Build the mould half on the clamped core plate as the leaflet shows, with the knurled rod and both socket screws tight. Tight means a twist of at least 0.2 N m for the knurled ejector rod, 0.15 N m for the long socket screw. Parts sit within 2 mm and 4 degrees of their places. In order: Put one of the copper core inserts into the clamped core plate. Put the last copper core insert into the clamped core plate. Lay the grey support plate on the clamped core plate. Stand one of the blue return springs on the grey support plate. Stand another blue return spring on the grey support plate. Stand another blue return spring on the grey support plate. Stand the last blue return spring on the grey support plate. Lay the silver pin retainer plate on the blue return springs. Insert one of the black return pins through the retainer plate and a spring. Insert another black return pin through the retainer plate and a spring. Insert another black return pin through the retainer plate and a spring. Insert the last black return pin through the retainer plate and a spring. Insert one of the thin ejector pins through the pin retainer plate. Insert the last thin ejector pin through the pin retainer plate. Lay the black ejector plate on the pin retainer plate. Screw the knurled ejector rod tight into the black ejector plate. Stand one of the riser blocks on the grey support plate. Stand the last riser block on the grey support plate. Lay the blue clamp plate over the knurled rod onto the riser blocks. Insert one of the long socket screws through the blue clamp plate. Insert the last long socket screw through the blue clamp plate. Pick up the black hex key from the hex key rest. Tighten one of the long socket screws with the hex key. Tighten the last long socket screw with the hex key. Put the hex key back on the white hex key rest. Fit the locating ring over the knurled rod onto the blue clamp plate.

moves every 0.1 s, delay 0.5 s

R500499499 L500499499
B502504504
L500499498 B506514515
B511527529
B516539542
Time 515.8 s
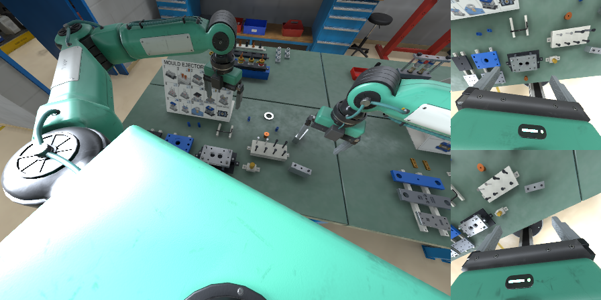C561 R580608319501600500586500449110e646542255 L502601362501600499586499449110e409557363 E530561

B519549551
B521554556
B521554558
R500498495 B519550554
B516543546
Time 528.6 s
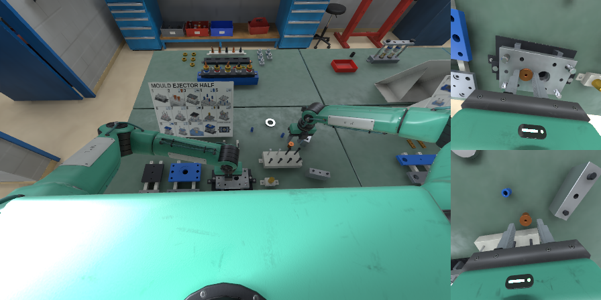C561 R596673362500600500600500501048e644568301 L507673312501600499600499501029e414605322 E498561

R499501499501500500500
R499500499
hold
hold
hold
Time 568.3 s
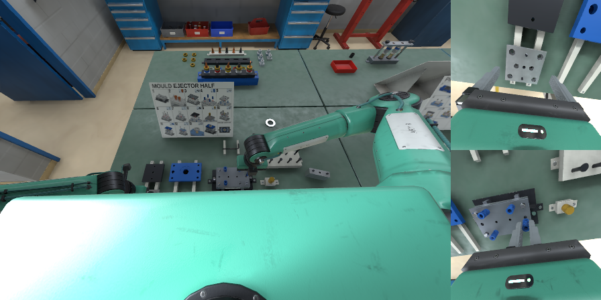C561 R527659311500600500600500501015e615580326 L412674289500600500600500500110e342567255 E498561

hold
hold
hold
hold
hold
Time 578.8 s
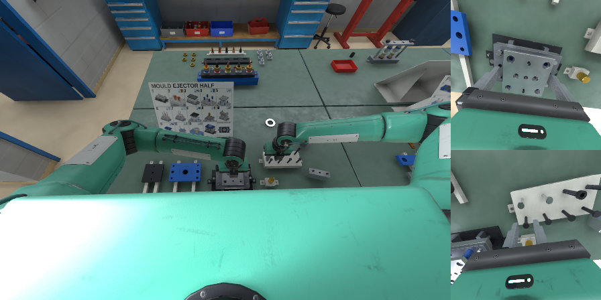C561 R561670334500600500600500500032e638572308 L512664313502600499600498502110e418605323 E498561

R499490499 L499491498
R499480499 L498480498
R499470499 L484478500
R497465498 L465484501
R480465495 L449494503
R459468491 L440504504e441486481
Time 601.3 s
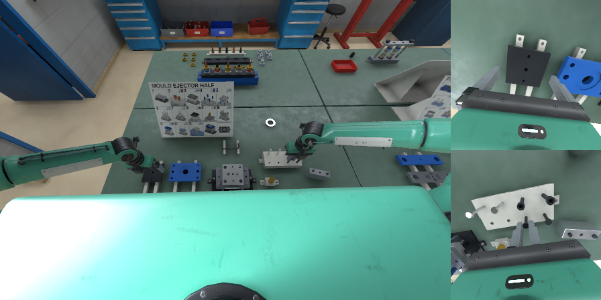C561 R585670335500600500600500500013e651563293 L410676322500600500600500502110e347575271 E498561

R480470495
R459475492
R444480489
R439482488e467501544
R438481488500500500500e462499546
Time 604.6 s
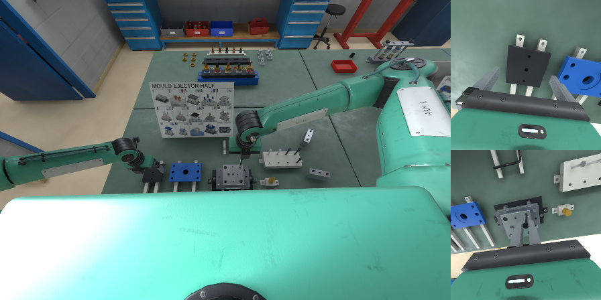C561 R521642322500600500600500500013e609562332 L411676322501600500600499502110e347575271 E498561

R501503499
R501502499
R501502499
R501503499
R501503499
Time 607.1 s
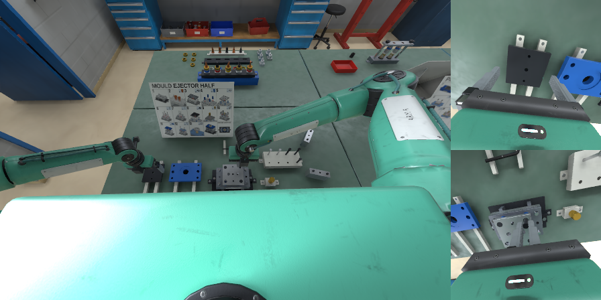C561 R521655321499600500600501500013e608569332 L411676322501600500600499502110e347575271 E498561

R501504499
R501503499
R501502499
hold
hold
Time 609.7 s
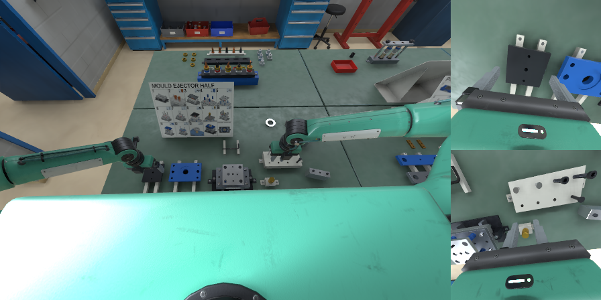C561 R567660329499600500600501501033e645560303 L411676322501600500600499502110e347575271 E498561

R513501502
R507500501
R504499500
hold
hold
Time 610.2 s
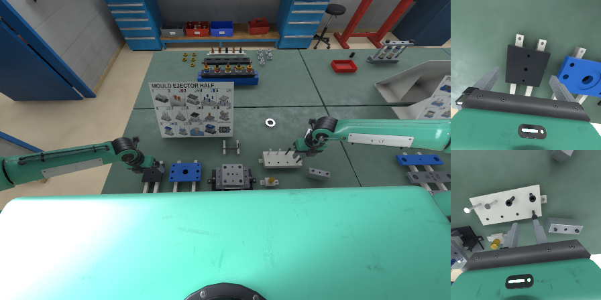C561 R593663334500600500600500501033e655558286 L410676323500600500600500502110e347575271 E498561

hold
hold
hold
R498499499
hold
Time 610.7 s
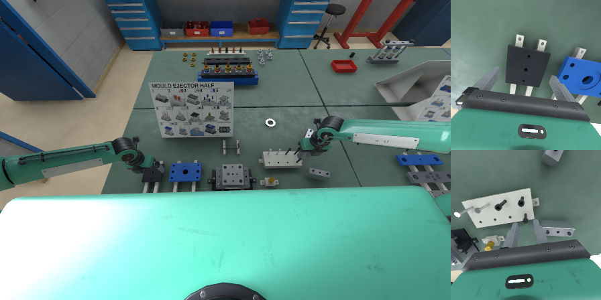C561 R597663335500600500600500501033e656558283 L410676323500600500600500502110e347575271 E498561

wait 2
R501507498
R501514498e497510504
R501515498499500500500e497510505
R500512498e497508505
R500507499e498504504
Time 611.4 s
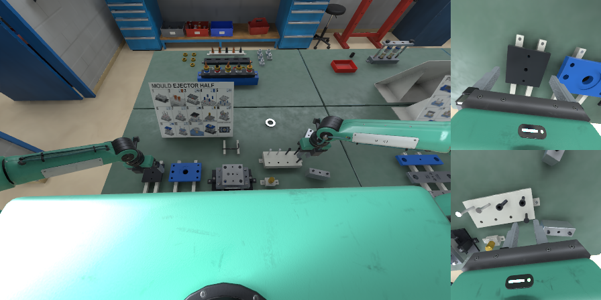C561 R597663335500600500600500501033e656558283 L410676323500600500600500502110e347575271 E498561

R500503499 Le501499503
hold
hold
hold
hold
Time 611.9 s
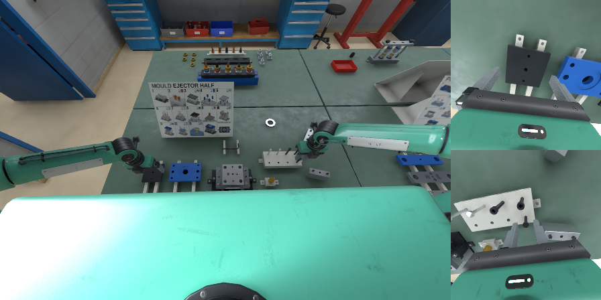C561 R597669335500600499600500501033e655561285 L410676322500600500600500502110e347575271 E498561

R500499499500500500468
hold
hold
hold
R500493499
R500483499
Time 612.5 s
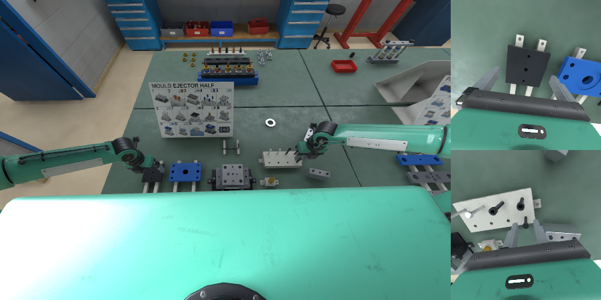C561 R597670335500600499600500501033e655562285 L410676323500600500600500502110e347574272 E498561

R499472499
R498463498
R484464494
R460474486500500500500
R443483481e485498533
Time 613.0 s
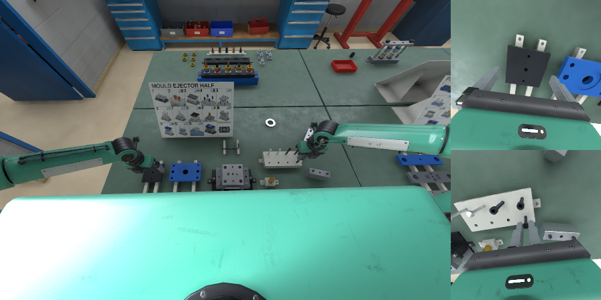C561 R597668335500600499600500501013e655561285 L410676322500600500600500502110e347574271 E498561

R437487480
R436488480
R437489479
R438489479e460508550
R437489478e453508551
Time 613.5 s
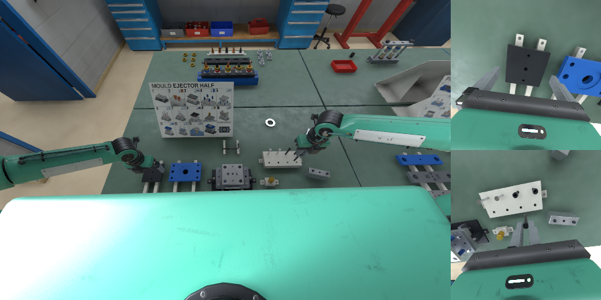C561 R582651330500600500600500501013e654557287 L410676323500600500600500502110e347574272 E498561

R438489479e447507549
R438489480e441507546
R438489479
R439489479
R444490480
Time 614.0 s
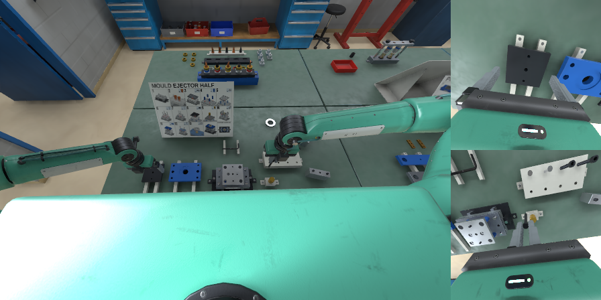C561 R551646321501600500600499501013e640560308 L411676322500600500600500502110e347574272 E498561

R452491484
R465497488
R482505493
R494508497
R500506498
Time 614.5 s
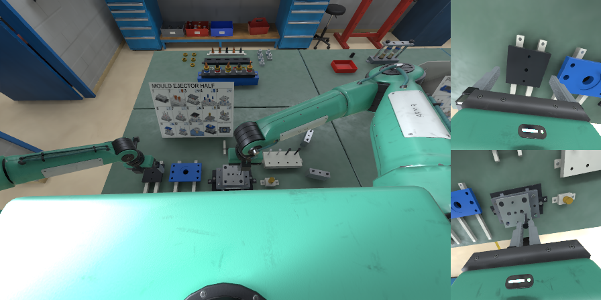C561 R517641310501600500600499501013e607565333 L411676322500600500600500502110e348574271 E498561

hold
hold
hold
hold
hold
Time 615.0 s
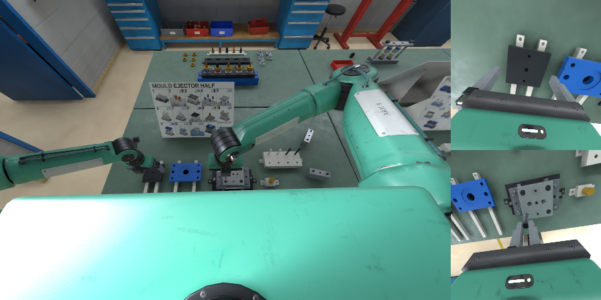C561 R503642306500600500600500501013e589569339 L411676322500600500600500502110e348575272 E498561

R503500499
hold
R502499499
hold
hold
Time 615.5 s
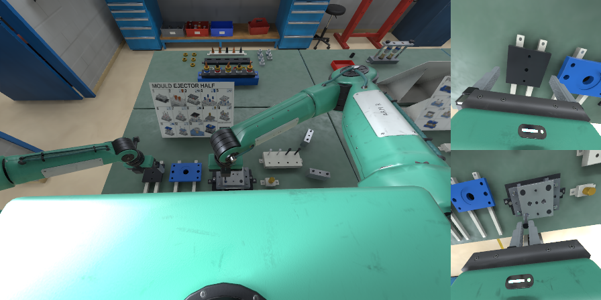C561 R503642306500600500600500501013e588570339 L411676322501600500600499502110e348574272 E498561

hold
R501500497
R501501494
R501502493
R500503495
R500504497
R501504499
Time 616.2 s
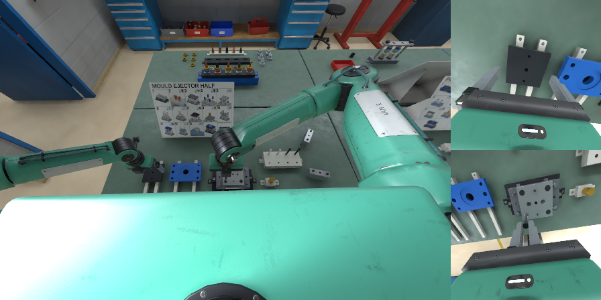C561 R504642306500600500600500501013e589570339 L411676322501600500600499502110e348574271 E498561

R502503499
R501503499
R501503499
R501503499
R501502499
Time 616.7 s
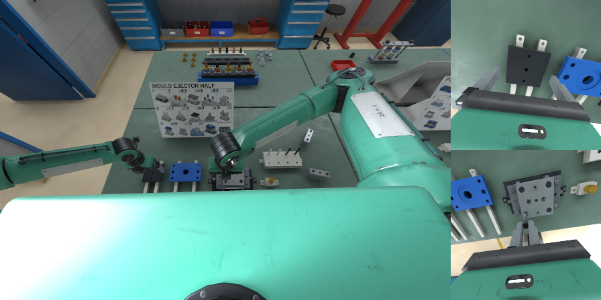C561 R504644304500600500600500501013e588571339 L411676322501600500600499502110e348574272 E498561

R501503499
R502504499
R502505499
R501505499
R501505499
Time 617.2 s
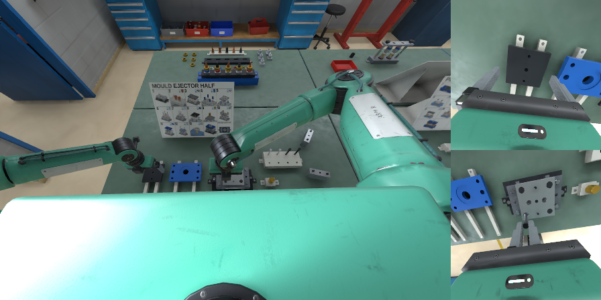C561 R504646304500600500600500501013e588573338 L411676322501600500600499502110e348574271 E498561

R501505499
R501505499
R501505499
R501505499
R501504499
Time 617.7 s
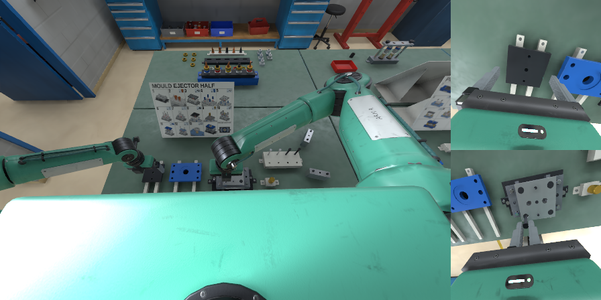C561 R504649304500600500600500501013e588574338 L411676322501600500600499502110e348574271 E498561

R501504499
R501505499
R501505499
R501505499
R501505499e499499501
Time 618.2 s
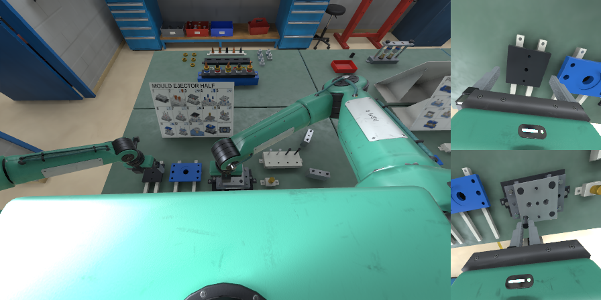C561 R504652304500600500600500501013e588576338 L411676322501600500600499502110e348574272 E498561

R501505499
R501505499
R501505499
R501505499
R501505499
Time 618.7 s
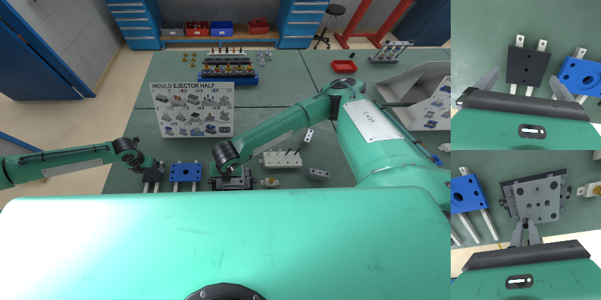C561 R504655304500600500600500501013e588578337 L411676322501600500600499502110e348574272 E498561

R501505499
R501505499
R502504499
hold
hold
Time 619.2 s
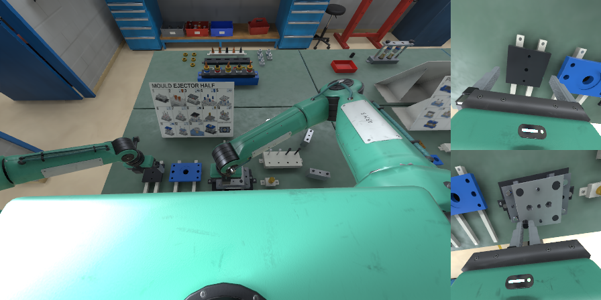C561 R504658304500600500600500501013e587579337 L411676322501600500600499502110e348574271 E498561

R501500499500500500520
hold
hold
hold
R501498500
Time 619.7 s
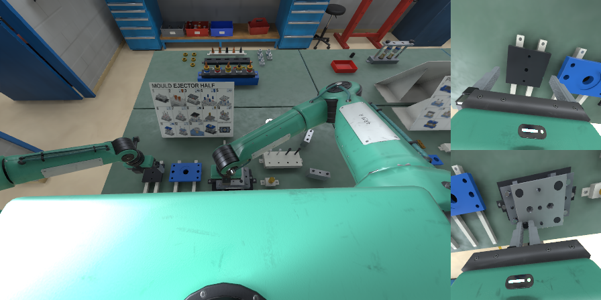C561 R504660304500600500600500501013e587580337 L411676322501600500600499502110e348574271 E498561

R503490501
R507481503
R522486514
R539497527
R550504535
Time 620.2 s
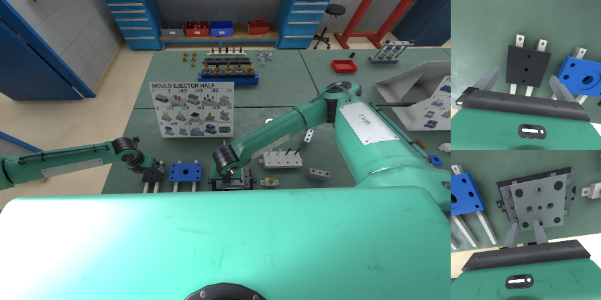C561 R504660304500600500600500501033e587580337 L411676322501600500600499502110e348574271 E498561

R553505537501501500500
R553505537
R552504537
R552504538
R551505537e533486477
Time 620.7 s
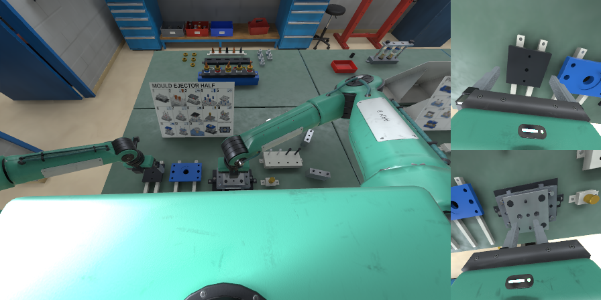C561 R514655311500600500600500501033e599574335 L411676322501600500600499502110e348574272 E498561

R546505533
R538503527
R528502519
R518501512
R510500506
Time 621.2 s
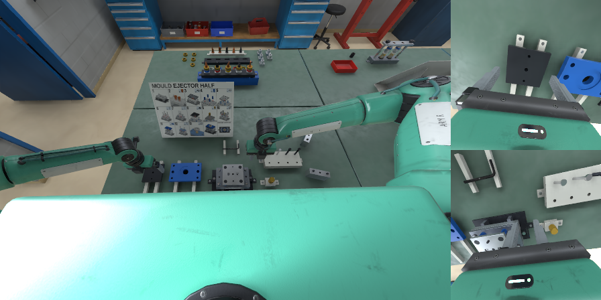C561 R542658332500600500600500500033e626566321 L411676322501600500600499502110e347574271 E498561

R505500503
hold
hold
hold
hold
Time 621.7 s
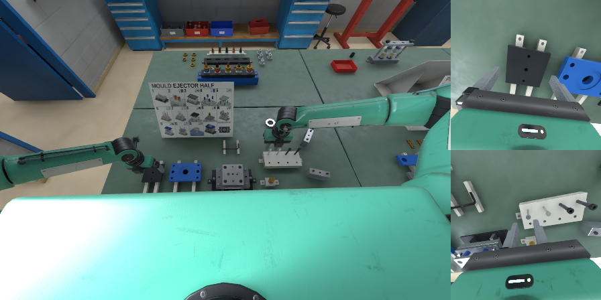C561 R560660345500600500600500500033e636562313 L410676322500600500600500502110e347574271 E498561

hold
hold
R500499499
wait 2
R500506499500500500497
R500512499
R500514499
R500512500500500501500
R500507499
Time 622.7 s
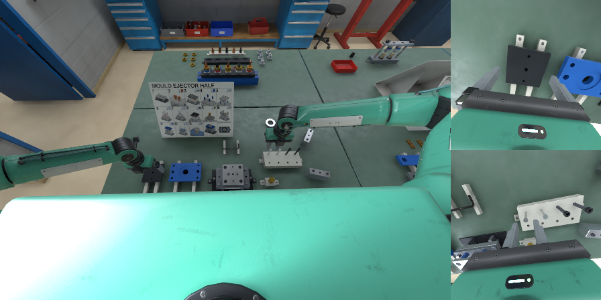C561 R561660346500600500600500500033e636562312 L411676322500600500600500502110e347574271 E498561

R501502499
hold
R500500499
hold
hold
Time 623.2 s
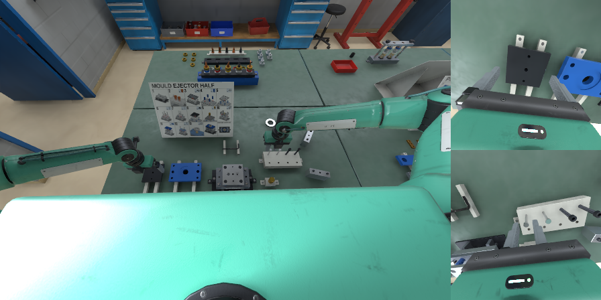C561 R561666346500600500600500500030e635565313 L411676322500600500600500502110e347574271 E498561

R501499500500500500471
hold
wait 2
R500497498
R500488498
R500478499
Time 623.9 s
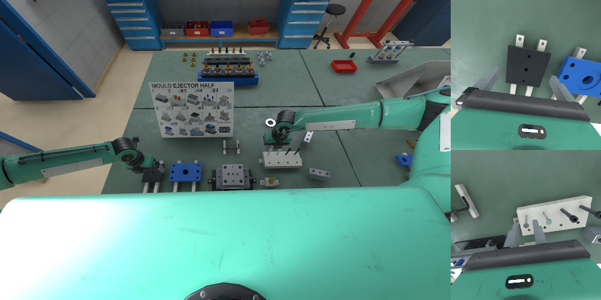C561 R561667346500600500600500500028e635565313 L411676322500600500600500502110e347574271 E498561

R496470496e502484500
R489468491
R474470479
R458475468
R450476463
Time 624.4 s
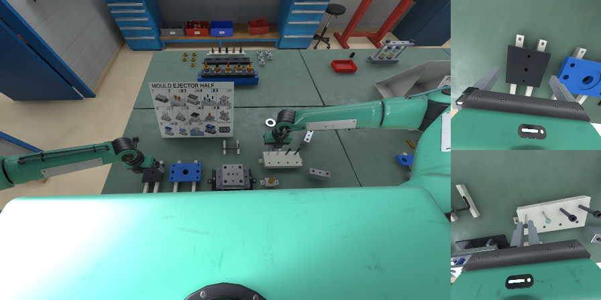C561 R561665346500600500600500500011e635564313 L411676322500600500600500502110e347574271 E498561

R449477462e463496529
R451477463
R453478464499499500500
R459480467
R466485473500500500500
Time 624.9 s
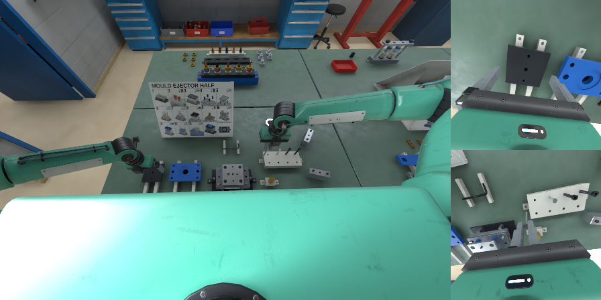C561 R550649338500600500600500500011e633558316 L410676322500600500600500502110e347574271 E498561

R479496482
R490506491
R498507497
R501503499
hold
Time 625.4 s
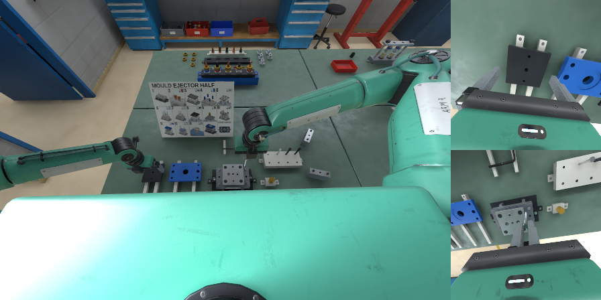C561 R523637319500600500600500501011e612556331 L411676322501600500600499502110e347574271 E498561

hold
hold
R501500498
R501502496
R501502494499500501500
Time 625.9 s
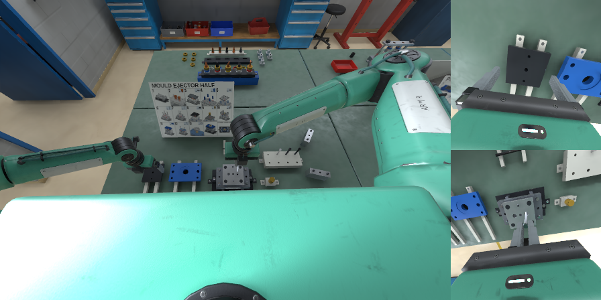C561 R517638315500600500600500501011e604559335 L411676322500600500600500502110e347574271 E498561

R501502493
R501503495
R501505497
R501505499
R501503499
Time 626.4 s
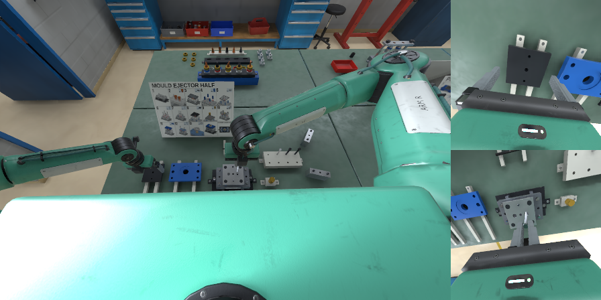C561 R517638314500600500600500501011e604559335 L411676322501600500600499502110e347574271 E498561

R501502499
R501503499
R501503499
R501502499
R501503499
